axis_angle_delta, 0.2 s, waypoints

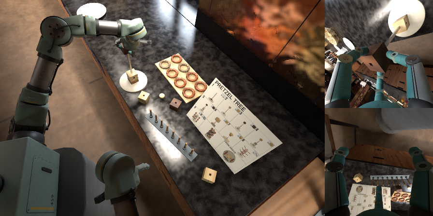R 380 -44 1193, 0 0 -100, 0 100 0, 142, tips 0 -82 147, 71 41 147, -71 41 147. L 461 620 1225, -19 55 -81, 26 -77 -59, 52, tips 0 28 146, 33 -16 149, -34 -15 149. Base. Camera 470 -154 1888, 12 48 -87, 98 -22 1

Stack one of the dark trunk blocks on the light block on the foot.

right position: 0.0 0.0 0.0
left position: 0.0 0.0 -2.5; gripper: 3.7; thumb: 0.0 0.0 0.0; index: -1.3 0.3 -0.2; middle: 1.4 0.3 -0.3
base: 0.0 0.0 0.0
